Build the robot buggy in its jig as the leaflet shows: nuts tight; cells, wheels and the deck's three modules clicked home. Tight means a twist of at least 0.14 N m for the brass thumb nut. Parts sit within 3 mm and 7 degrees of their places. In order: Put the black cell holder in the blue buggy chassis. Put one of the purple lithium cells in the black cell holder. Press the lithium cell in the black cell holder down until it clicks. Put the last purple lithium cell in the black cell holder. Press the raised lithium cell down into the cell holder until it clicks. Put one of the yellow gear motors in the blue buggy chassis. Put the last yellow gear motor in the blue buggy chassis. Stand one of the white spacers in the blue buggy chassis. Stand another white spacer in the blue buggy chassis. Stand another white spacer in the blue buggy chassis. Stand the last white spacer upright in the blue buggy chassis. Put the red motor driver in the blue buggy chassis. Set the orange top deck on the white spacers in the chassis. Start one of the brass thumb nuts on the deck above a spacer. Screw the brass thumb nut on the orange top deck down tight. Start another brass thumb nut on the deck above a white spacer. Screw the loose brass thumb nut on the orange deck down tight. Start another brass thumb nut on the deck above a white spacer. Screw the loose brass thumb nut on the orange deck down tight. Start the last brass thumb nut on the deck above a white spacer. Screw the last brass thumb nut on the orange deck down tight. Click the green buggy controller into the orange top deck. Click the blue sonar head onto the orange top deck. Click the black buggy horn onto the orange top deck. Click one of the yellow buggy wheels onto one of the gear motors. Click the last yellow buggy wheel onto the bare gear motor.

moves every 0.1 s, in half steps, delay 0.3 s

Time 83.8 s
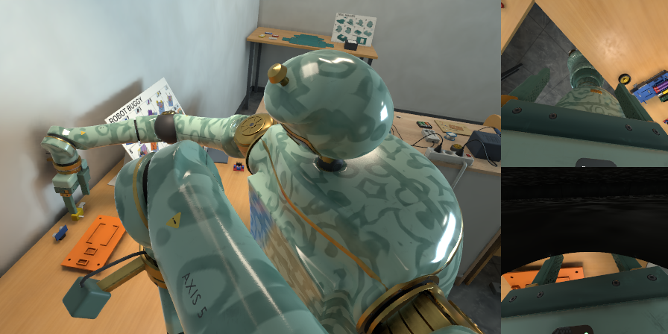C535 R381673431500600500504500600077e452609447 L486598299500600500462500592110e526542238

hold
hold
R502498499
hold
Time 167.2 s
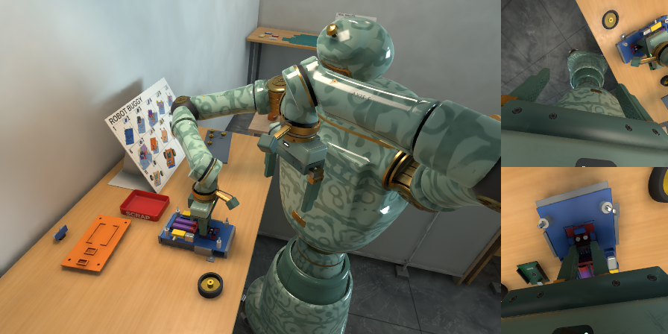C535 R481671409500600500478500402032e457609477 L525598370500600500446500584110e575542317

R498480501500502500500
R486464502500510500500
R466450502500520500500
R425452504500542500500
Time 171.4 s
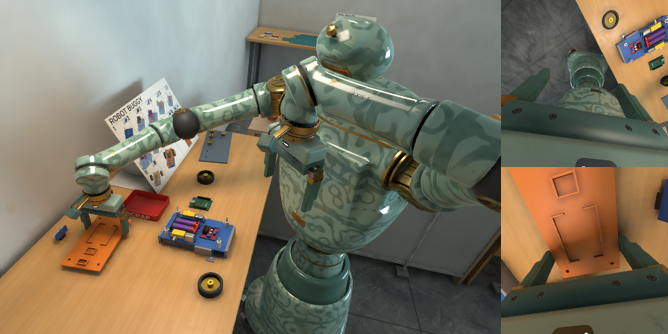C535 R409679410500600500401500514105e460611460 L525598370500600500446500584110e575542317

R546436500500460500500
R577432502500440500500
R601440502500428500500
R614450503501424497500
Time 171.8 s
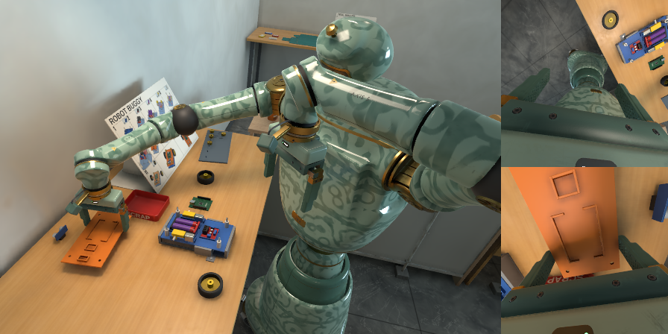C535 R411672410499600500400499506105e457608467 L525598370500600500446500584110e575542317

R621462503501424497500
R624472501501422497500
R624484501501422497500
R623492502501424497500
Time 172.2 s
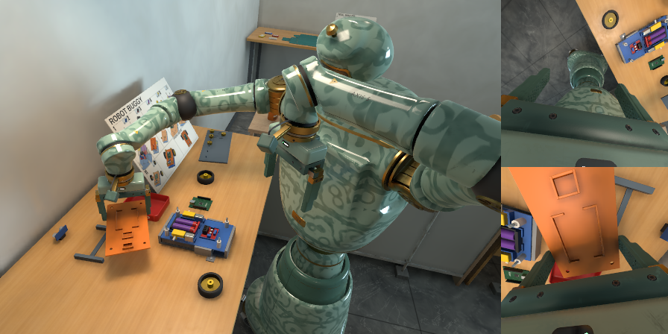C535 R432660410499600500410499456105e456602480 L525598370500600500446500584110e575542317

R616506502501428497500
R606518503501434497500
R576524500499448498500
R546522500499466498500
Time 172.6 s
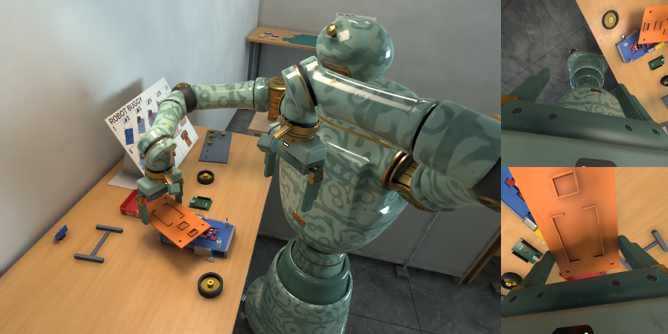C535 R460658411499600500452499412105e456601483 L525598370500600500446500584110e575542317

R520514500500484500500
hold
hold
hold
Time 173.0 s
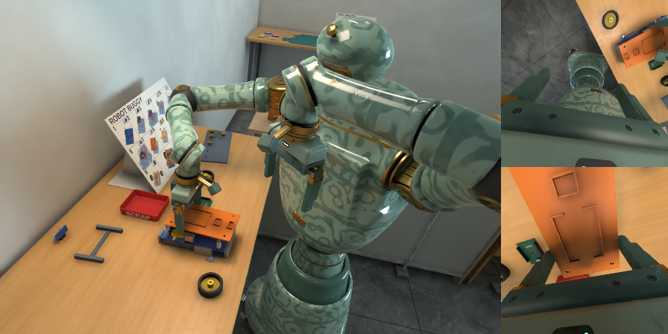C535 R471662411499600500477500403105e456603482 L525598370500600500446500584110e575542317

R488498503499500498500
R475500507501500497500
R471502508
R476504506
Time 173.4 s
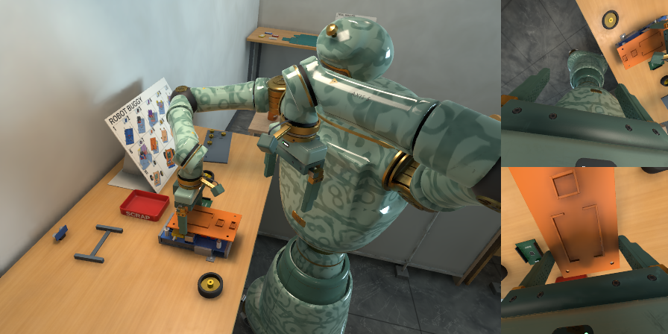C535 R471663411499600500478500403105e456603483 L525598370500600500446500584110e575542317

R488504503
R496502502
hold
hold
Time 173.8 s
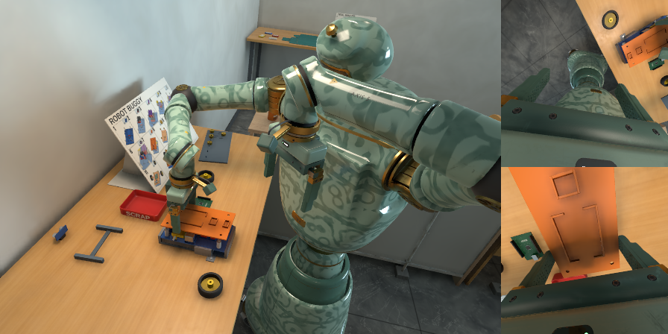C535 R465663412500600500478500403105e456603484 L525598370500600500446500584110e575542317

hold
R503500501500498500500
R503504501
R502506499
R500508500
R499506503
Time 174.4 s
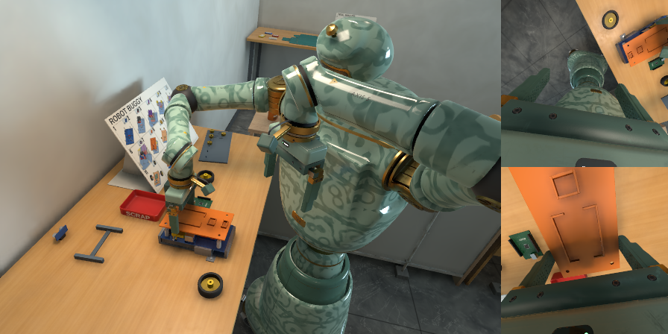C535 R465664412500600500478500402105e456603484 L525598370500600500446500584110e575542317

R500504504
R502502499
R505500496
hold
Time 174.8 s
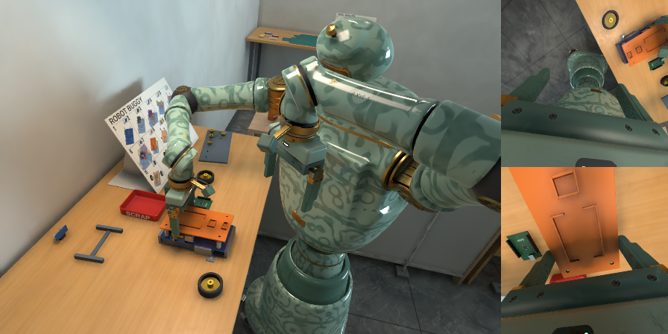C535 R465666412500600500478500402105e456604484 L525598370500600500446500584110e575542317

R501498502
hold
hold
R500500500
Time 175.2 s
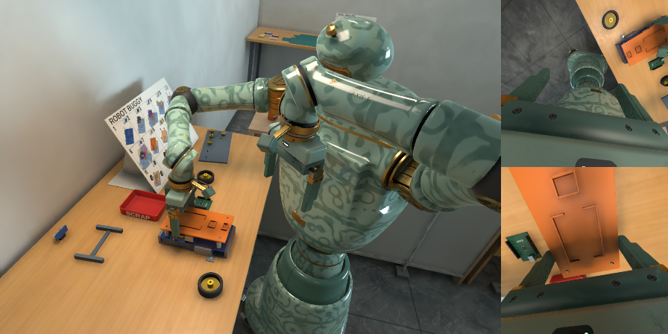C535 R465666412500600500478500402105e456604484 L525598370500600500446500584110e575542317

hold
hold
R501502502
R501506502
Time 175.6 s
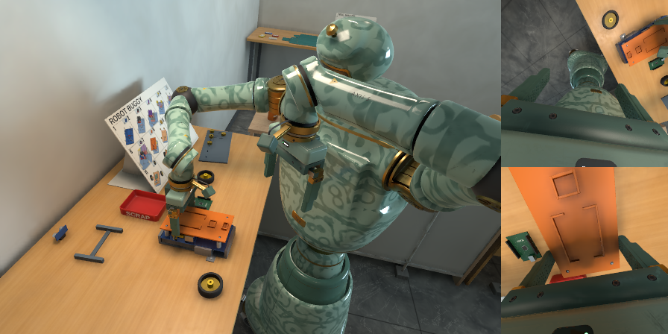C535 R465666412500600500478500402105e456604484 L525598370500600500446500584110e575542317

R500508500501500502500
R502508499
R504506500
R503504503
